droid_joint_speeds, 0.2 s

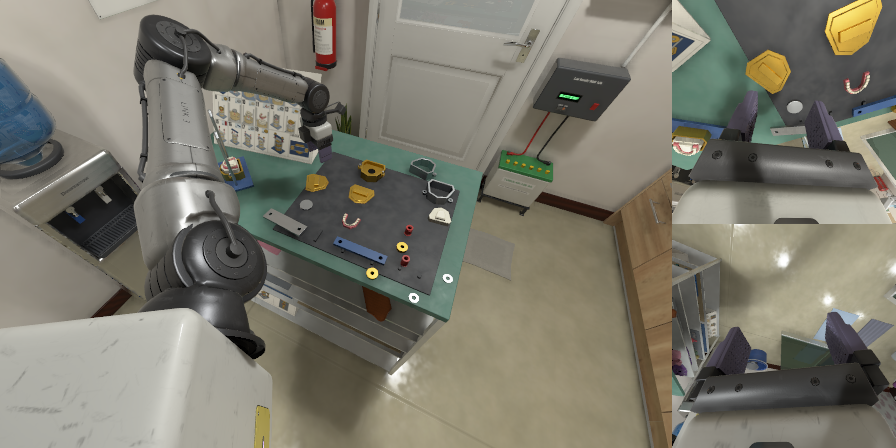R joints 99 62 -89 109 97 -98 47, 479 -335 300, 0 0 -100, 0 -100 0, 94. L joints 46 113 -81 87 116 -57 -8, 201 755 152, 8 -4 -100, 43 -90 7, 60. Torso joints 415. Base. Head 83 53. Camera 169 74 676, 7 60 -80, 99 -12 0

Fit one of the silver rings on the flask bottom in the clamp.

[0.01, 0.00, 0.00, 0.00, 0.01, -0.01, 0.00, 0.00, 0.37, -0.65, 0.29, -0.28, -0.86, -0.58, 1.22, 0.36, -0.004, 0.000, 0.000, 0.00, 0.00, 0.00]
